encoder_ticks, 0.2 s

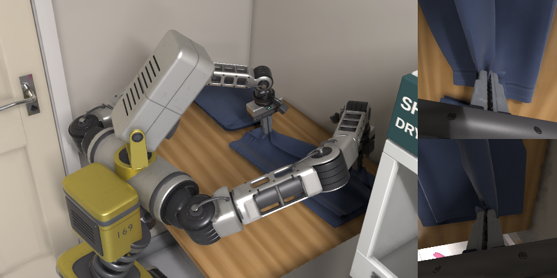R joints 115 33 -122 62 -72 72 -68, 616 -287 951, 25 -5 -97, 97 3 25, 4. L joints 105 5 -113 51 -70 74 -66, 607 46 912, 19 -4 -98, -93 30 -19, 4. Torso joints 320. Base. Camera -517 -805 1900, 57 57 -60, 71 -70 1
3351,2420,656,2754,1232,2867,1278,4,3241,2104,759,2625,1249,2887,1302,4,320,0,0,2048

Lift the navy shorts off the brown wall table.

3392,2430,670,2779,1266,2954,1272,0,3258,2110,770,2634,1273,2940,1294,0,320,0,0,2048
